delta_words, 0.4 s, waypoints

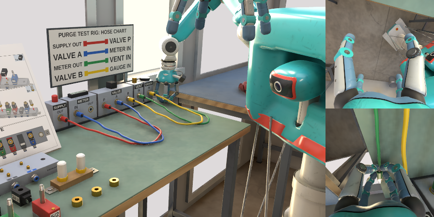R 27 379 1280, -1 100 0, -99 -1 12, 12, tips 0 -10 121, 9 0 121, 0 15 123, -15 0 123. L 84 35 493, 0 100 0, -31 0 95, 126, tips 0 73 123, 73 0 123, 0 -73 123, -73 0 123. Base. Camera 392, 1 31 95, 100 -3 0

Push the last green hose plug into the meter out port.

R right 0 close 12t500518488i475500481m500469478r531500478 L right 1 near 1 B500500500
